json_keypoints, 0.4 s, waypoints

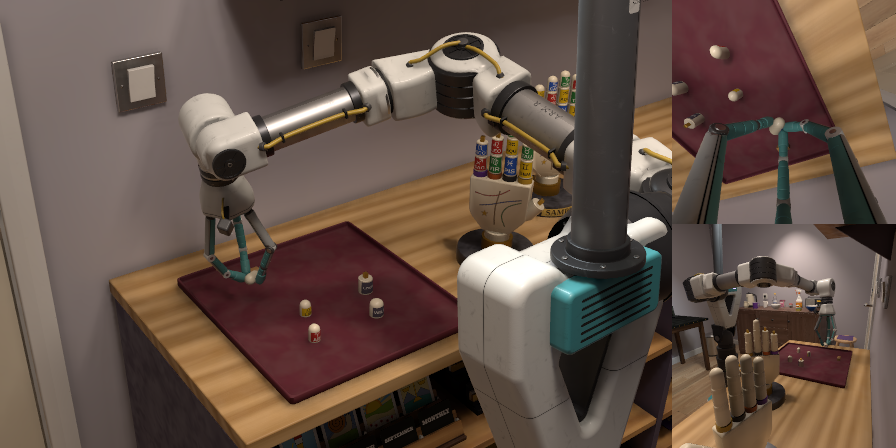R 657 34 65, 10 -20 -98, 88 48 -1, 12, tips 0 -24 202, 6 2 199, -6 2 199. Base. Camera -454 647 873, 71 -51 -49, -58 -81 -1
{"arm": {"points": [645.3, 57.8, 182.5, 642.9, 26.7, 65.6, 670.6, 41.8, 65.3], "thumb": [0.0, -24.4, 202.2], "index": [5.5, 2.0, 199.4], "middle": [-5.8, 2.2, 199.4]}, "base": [0.0, 0.0, 0.000]}

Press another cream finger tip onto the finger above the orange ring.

{"arm": {"points": [669.8, -19.3, 173.1, 638.6, 11.9, 61.1, 656.0, 21.8, 60.8], "thumb": [0.0, -17.8, 200.8], "index": [2.6, -3.6, 197.3], "middle": [-3.2, -1.8, 198.1]}}
